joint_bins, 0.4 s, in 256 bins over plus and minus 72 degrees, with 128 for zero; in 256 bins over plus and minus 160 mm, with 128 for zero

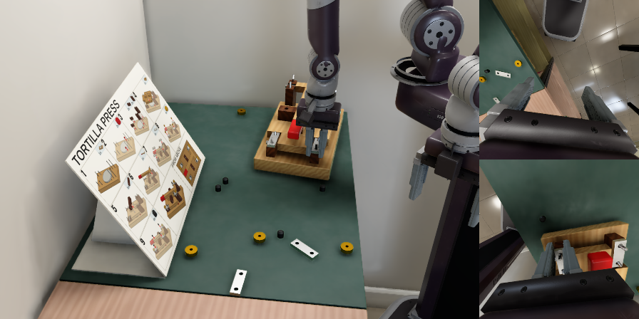R joints 47 16 47 121 0 -5 105, 207 -347 939, 0 0 -100, 46 -89 0, 19. L joints -31 11 33 104 0 32 31, 350 14 1056, 0 0 -100, 0 100 0, 94. Torso joints 820. Base. Camera 1078 224 1602, -60 -57 -56, -68 73 -1

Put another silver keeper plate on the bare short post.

128 128 128 128 128 128 128 92 128 128 128 128 128 128 128 255 128 128 128 128
